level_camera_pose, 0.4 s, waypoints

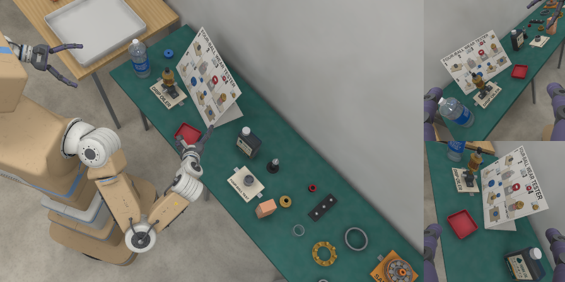R -25 1222 548, 4 57 82, 86 -43 26, 126, tips 0 -74 146, 0 74 147. L -457 1100 769, 89 46 6, -7 26 -96, 126, tips 0 75 146, 0 -74 147. Base. Camera 2274, 3 92 40, 100 -3 0
R494805387504557582586457526126t500500500i500500500 L386775442589546506493526404126t500500500i500500500 B500500500

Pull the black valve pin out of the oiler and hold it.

B581537429
